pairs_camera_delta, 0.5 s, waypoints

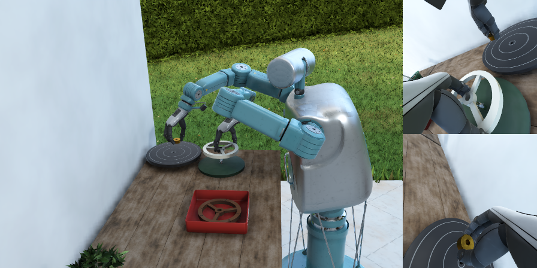R -108 25 1755, 6 92 39, -87 24 -43, 24, tips 15 27 124, 24 67 126, 7 66 125. L 106 49 1708, 6 92 38, 79 -28 55, 83, tips 15 1 125, 23 -99 127, 6 -96 125. Base. Camera 800, -6 -92 -38

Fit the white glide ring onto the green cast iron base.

R: position x=+0 y=+0 z=+0 grip=-15 thumb thumb_x=+2 thumb_y=+19 thumb_z=-6 index index_x=-2 index_y=-11 index_z=-3 middle middle_x=+0 middle_y=-8 middle_z=-3 | L: position x=+1 y=+11 z=+5 rotation rx=+0.4 ry=-0.1 rz=+0.0 grip=-15 thumb thumb_x=+1 thumb_y=-20 thumb_z=+1 index index_x=+0 index_y=+6 index_z=+1 middle middle_x=+0 middle_y=+11 middle_z=+0
